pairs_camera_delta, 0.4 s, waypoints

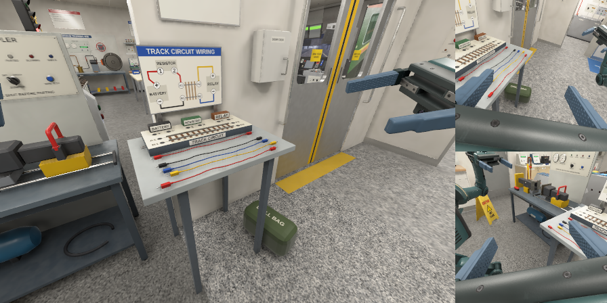R 225 -76 269, -97 14 20, 5 -69 72, 110. L -240 -52 171, 64 -12 76, 74 36 -57, 110. Base. Head -10 29. Camera 1210, 0 -87 -49

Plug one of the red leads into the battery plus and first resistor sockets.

R: position x=+1 y=+0 z=+1 rotation rx=-0.1 ry=+0.0 rz=+0.0 | L: position x=+1 y=+0 z=+1 rotation rx=-0.1 ry=+0.0 rz=+0.0 | base forward=+35 left=-29 turn_left=+1.9
